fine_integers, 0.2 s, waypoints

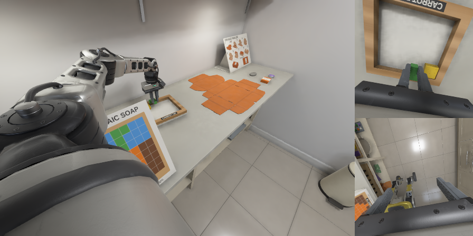R 367 -255 393, 0 0 -100, 0 -100 0, 110. L 414 629 66, 1 0 -100, -99 15 -1, 18. Base. Head 49 42. Camera 95 63 496, 49 56 -67, 75 -66 0
36681,-25521,39291,-31413,8,-5,11000,41429,62890,6571,-20401,23786,-106,1795,0,0,0,8501,7343

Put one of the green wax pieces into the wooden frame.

36663,-25550,39358,-31415,7,-4,11000,41278,63022,6371,-20365,23890,-114,0,-46,-60,5,8486,7344
